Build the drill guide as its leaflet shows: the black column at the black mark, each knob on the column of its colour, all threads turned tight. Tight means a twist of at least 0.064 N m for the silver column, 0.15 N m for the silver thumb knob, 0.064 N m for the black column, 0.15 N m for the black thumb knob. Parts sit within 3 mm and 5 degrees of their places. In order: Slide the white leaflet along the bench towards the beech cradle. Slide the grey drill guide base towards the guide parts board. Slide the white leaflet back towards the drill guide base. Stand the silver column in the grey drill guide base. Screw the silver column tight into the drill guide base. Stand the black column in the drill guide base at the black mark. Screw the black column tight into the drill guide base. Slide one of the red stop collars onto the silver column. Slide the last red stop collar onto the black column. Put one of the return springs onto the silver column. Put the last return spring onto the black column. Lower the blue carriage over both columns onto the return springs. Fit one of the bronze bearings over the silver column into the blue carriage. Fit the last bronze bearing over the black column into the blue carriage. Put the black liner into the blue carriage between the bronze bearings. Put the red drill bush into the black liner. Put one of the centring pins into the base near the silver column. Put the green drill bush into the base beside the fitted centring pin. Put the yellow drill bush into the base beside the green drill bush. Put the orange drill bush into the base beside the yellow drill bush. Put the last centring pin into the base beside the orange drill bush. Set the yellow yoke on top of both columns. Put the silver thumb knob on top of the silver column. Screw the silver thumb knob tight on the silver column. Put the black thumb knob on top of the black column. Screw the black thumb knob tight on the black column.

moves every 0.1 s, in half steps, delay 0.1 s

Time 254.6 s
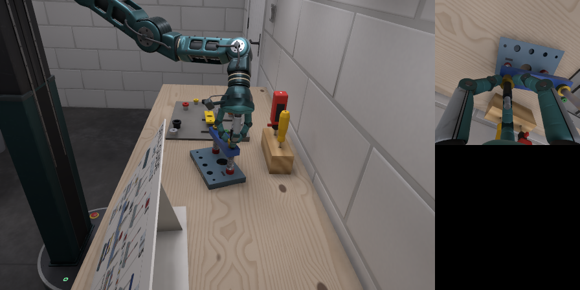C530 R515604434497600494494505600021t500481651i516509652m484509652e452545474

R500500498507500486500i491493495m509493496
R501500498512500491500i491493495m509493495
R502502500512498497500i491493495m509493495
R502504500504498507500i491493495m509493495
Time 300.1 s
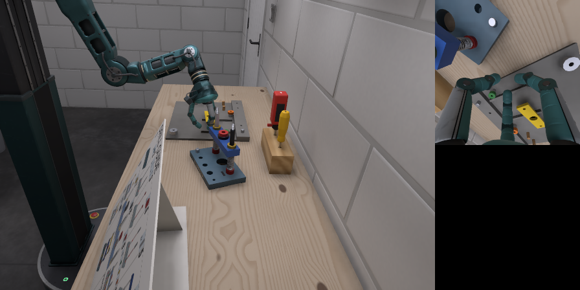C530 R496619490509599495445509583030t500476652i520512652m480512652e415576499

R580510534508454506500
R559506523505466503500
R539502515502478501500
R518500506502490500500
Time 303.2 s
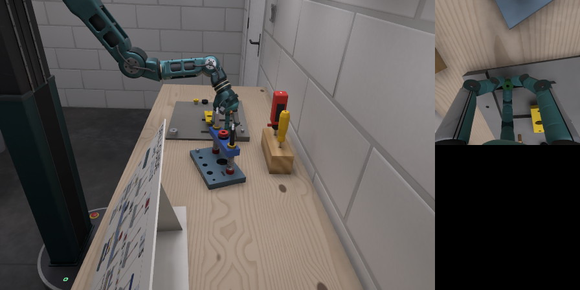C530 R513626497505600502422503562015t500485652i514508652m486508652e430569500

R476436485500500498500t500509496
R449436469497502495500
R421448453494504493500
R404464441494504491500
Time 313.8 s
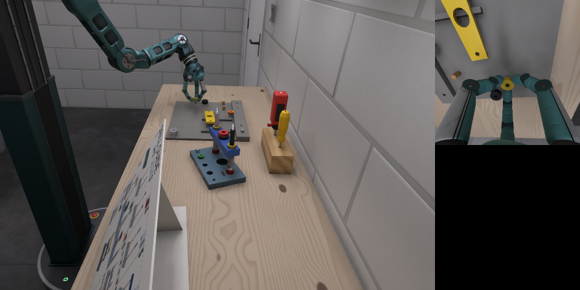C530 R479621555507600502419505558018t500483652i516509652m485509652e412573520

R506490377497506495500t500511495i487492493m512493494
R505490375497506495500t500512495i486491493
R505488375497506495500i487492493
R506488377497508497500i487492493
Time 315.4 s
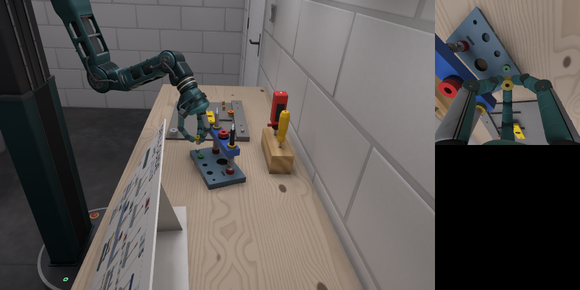C530 R491614449509600500425507565018t500483653i515509652m485509652e414576484

R530528452502490510500t500512494i487491493m512492494
R513534478i487491493m512492494
R503532495i487491493m511492494
R500522502i487491493m511492494
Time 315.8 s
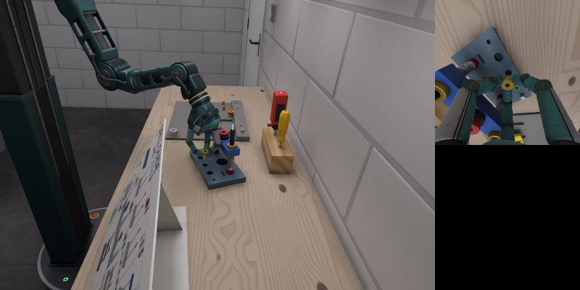C530 R495621442505600502422502562018t500483653i515509652m485509652e419573479

R500508502500500500500i487491493m512492494
Ri487491493m512492494
Ri487491493m512492494
Ri487491493m512492494
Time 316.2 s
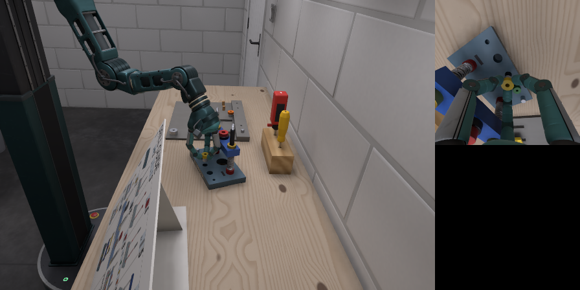C530 R496622442504600502422502562018t500483653i515509652m485509652e419573479

Ri487491492m511492493
Ri487491492m511492493
Ri487491492m511492493
Ri488491493m511492494
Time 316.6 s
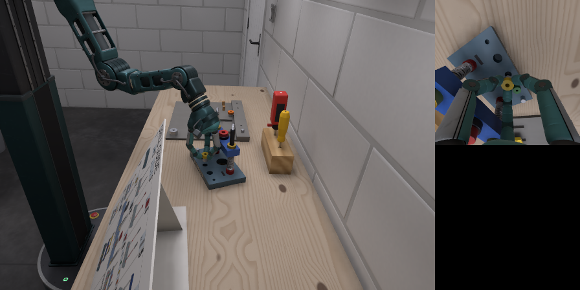C530 R495622443505600502422502562018t500483653i515509652m485509652e419573479

Ri488491493m511492494
Ri488491493m511492494
R500504500i488491493m511492494
R500508500i488491493m511492494
R500510500i488491493m511492494
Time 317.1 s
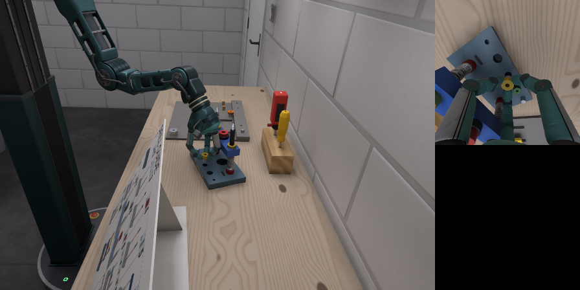C530 R495623443504600502422502562018t500483653i515509652m485509652e419573480

R500510500i488491493m511492494
R500510500i488491493m511492494
R500510500i488491493m511492494
R500510500i488491493m511492494
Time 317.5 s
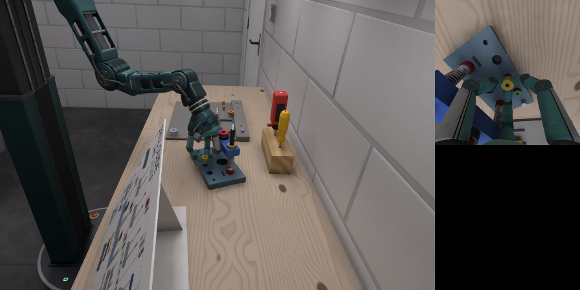C530 R495625443504600502422502562018t500483653i515509652m485509652e419573480

R500508500i488490493m511492494
R500510500i488490493m511492494
R500510500i488490493m511492494
R500510500i488490493m511492494
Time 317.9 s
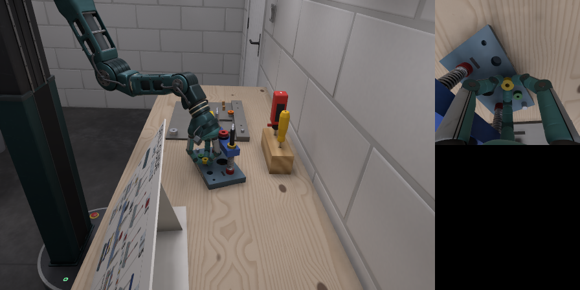C530 R495627443504600502422502562018t500483653i515509652m485509652e419573480

R500508500i488490493m511492494
Ri488490493m511491494
Ri488490493m511491494
Ri488490493m511491494
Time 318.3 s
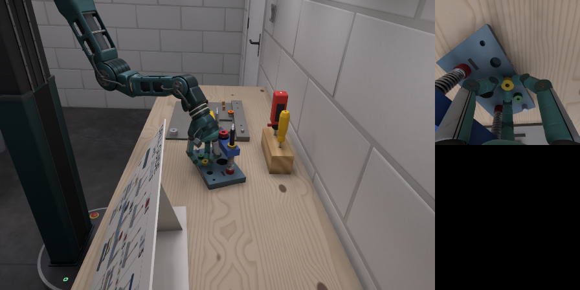C530 R495629443505600502422502562018t500483653i515509652m485509652e419573480

Ri488490493m511491494
Rt500509496i491492495m508493496
Rt500503499i497497499m503498499
Rt500499500i501500500m499500500
Rt500499500
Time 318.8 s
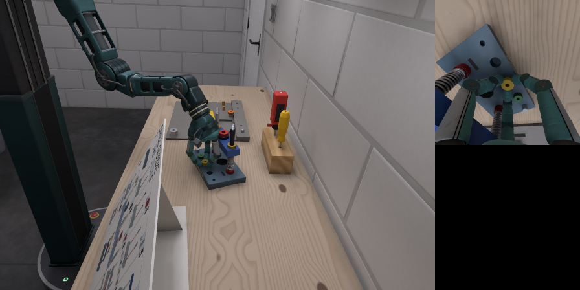C530 R495629443505600502422502562019t500483653i516509653m484509652e419573480

R500500500t500498499i501501499m499501499
Rt500498499i502501499m498501499
Rt500496500i503502500m496502500
Rt500497500
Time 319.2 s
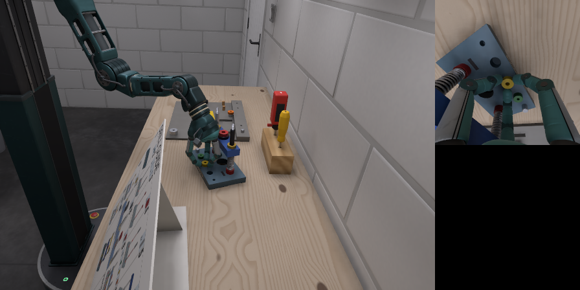C530 R495629443505600502422502562025t500479652i518510652m482510652e419573480

R500498500t500497500m499501500
R500484500
R500464500m500500501
R500434500m500500501
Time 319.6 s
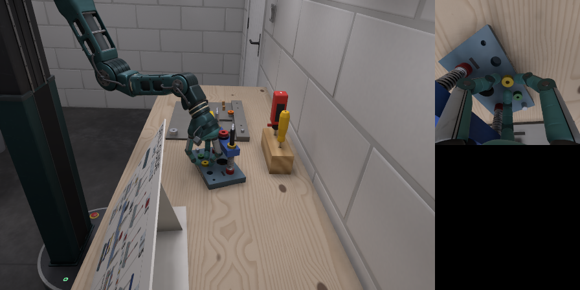C530 R495625443505600502422502562029t500477652i520511653m480511652e419573480

R500408500
R500390502
R502380508502500500500
R508380527503498497500
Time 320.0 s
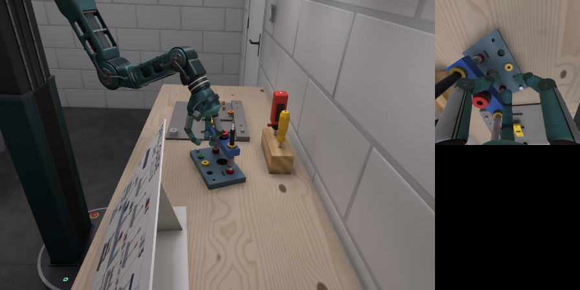C530 R495606443505600502422503562030t500476652i520511653m480511653e421572479

R516390550506494492500
R524414576509488487500
R529438598511486485500
R533462613513484485500
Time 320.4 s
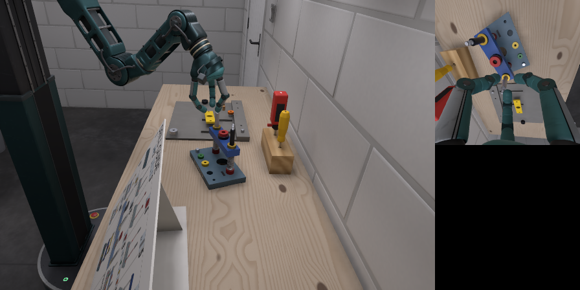C530 R501583458514599508418507557029t500476652i520511653m480511653e429568480

R534478619513482485500
R533496620509480486500
R531510620505478488500
R528526617500476492500
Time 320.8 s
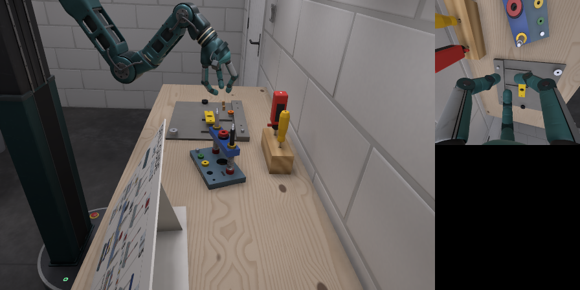C530 R508581485522596517411513544030t500476652i520511653m480511653e428570490

R525542615495474495500
R522556610491474498500
R519566605488472501500
R516572603486470503500
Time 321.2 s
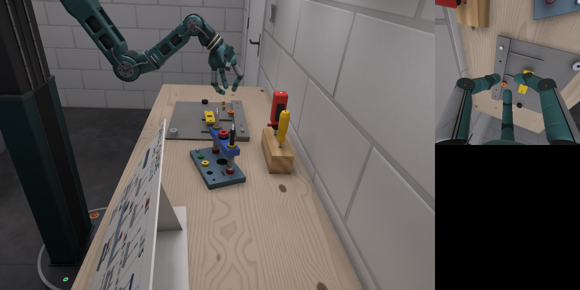C530 R513593509520597515404516525030t500476652i520511653m480511653e426571499

R515574599484472504500
R515574599484472504500
R515574599484472504500
R513570591486474503500
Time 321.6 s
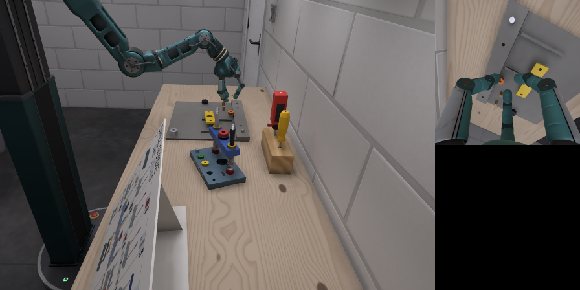C530 R516609531514599506401514502030t500476652i520511653m480511653e428568509

R513562579488478501500
R508550552492484500500
R504536526496492501500
R502518508
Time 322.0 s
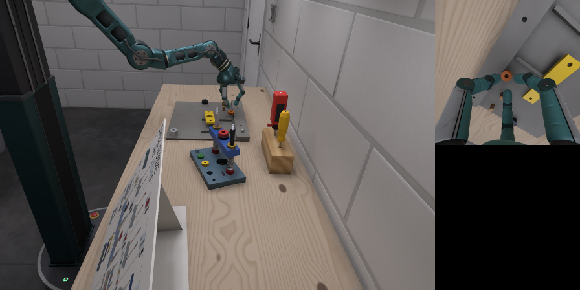C530 R517620542512599501401512489030t500476652i520511653m480511653e432565514

R502506500
hold
hold
hold
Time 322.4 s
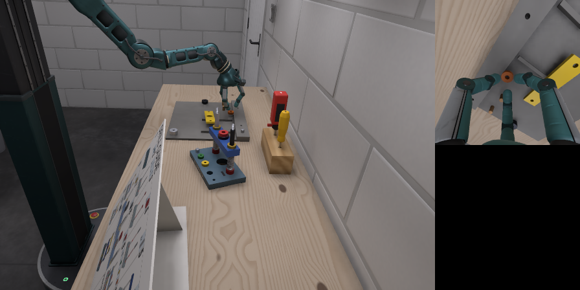C530 R518621543512599501401512489030t500476652i520511653m480511653e432565515

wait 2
R502516501t500497500i503502500m497502500
R504532501
R504536501
R502530501
